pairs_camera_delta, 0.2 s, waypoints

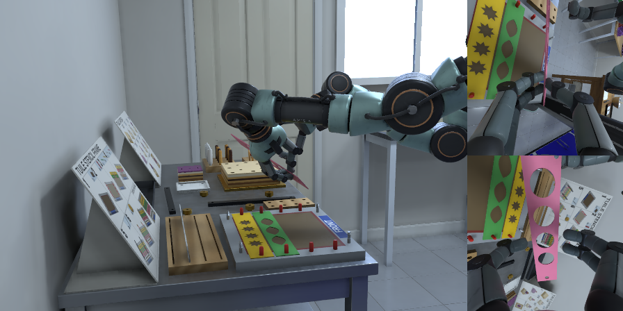R 107 -18 1168, -71 70 -10, -52 -61 -60, 50, tips 0 -34 132, 12 33 132, -12 33 132. L 127 36 1053, 48 58 67, 71 -70 10, 0, tips 0 6 145, 12 -7 146, -12 -6 146. Base. Camera 450, -3 -98 -20

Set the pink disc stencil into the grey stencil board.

R: position x=-1 y=+1 z=+1 rotation rx=-0.2 ry=+0.0 rz=+0.0 grip=+1 thumb thumb_x=+0 thumb_y=+0 thumb_z=+0 index index_x=+0 index_y=+0 index_z=+0 middle middle_x=+0 middle_y=+0 middle_z=+0 | L: position x=-1 y=+0 z=+1 rotation rx=-0.1 ry=+0.0 rz=+0.0 grip=+1 thumb thumb_x=+0 thumb_y=-20 thumb_z=-12 index index_x=+0 index_y=+17 index_z=-9 middle middle_x=+0 middle_y=+17 middle_z=-9 | base forward=-17 left=+37 turn_left=-0.1
